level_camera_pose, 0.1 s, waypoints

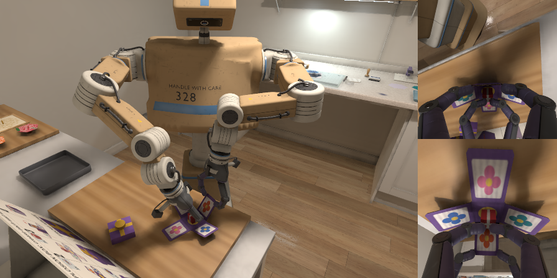R -35 613 583, 35 90 26, -60 0 80, 5, tips 0 -11 130, 0 11 130. L 11 591 617, -16 98 -12, 60 0 -80, 44, tips 0 30 130, 0 -30 131. Base. Camera 1530, 1 51 86, 100 -1 0
R491653396535590526440500580005t500500500i500500500 L503648404484598488560500420044t500500500i500500500 B500500500

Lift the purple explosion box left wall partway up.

R491654396535590526441499581009t500497502i500501502 L502648404484598488560500420029t500496498i500507498
